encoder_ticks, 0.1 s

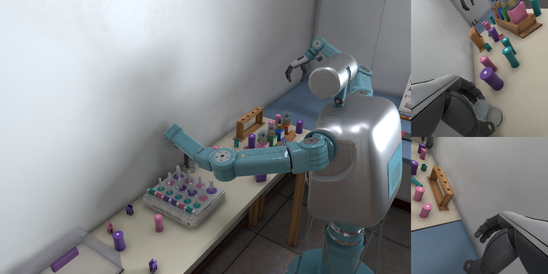R joints 104 77 -67 67 103 -82 -37, 535 -548 998, 0 0 -100, 89 46 0, 47, tips 15 16 124, 24 78 125, 6 77 125. L joints 90 38 -70 56 107 -73 -61, 648 251 848, 1 0 -100, -30 96 0, 43, tips 15 -18 125, 24 -76 125, 6 -76 125. Torso joints 189. Base. Camera -264 1300 1784, 53 -68 -50, -80 -60 -2
3228,2922,1288,2806,3224,1119,1628,47,15,16,124,24,78,125,6,77,125,3075,2481,1247,2688,3261,1215,1356,43,15,-18,125,24,-76,125,6,-76,125,189,0,0,2048

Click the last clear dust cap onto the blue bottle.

3228,2922,1288,2805,3224,1119,1628,47,15,15,124,24,78,125,6,78,125,3075,2480,1247,2688,3261,1215,1356,35,15,-23,125,24,-71,125,6,-71,125,189,0,0,2048
